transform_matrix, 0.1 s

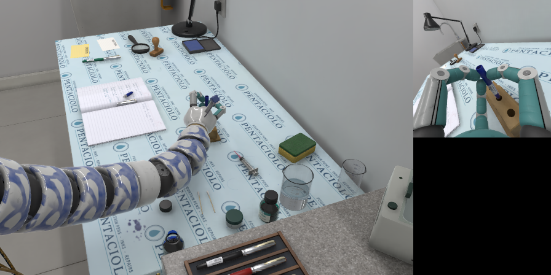R 560 471 106, 22 98 -2, 52 -14 -84, 11, tips 0 -12 132, 14 9 132, -11 5 131. Camera 484 -490 723, 7 79 -62, 100 -8 0
matrix: 0.827 0.518 0.219 0.560 -0.172 -0.137 0.975 0.471 0.535 -0.845 -0.025 0.106; gripper: 0.011; thumb: 0.000 -0.012 0.132; index: 0.014 0.009 0.132; middle: -0.011 0.005 0.131

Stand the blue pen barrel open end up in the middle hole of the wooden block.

matrix: 0.827 0.518 0.218 0.561 -0.170 -0.139 0.975 0.471 0.536 -0.844 -0.027 0.089; gripper: 0.000; thumb: 0.000 -0.010 0.131; index: 0.009 0.005 0.129; middle: -0.008 0.005 0.130
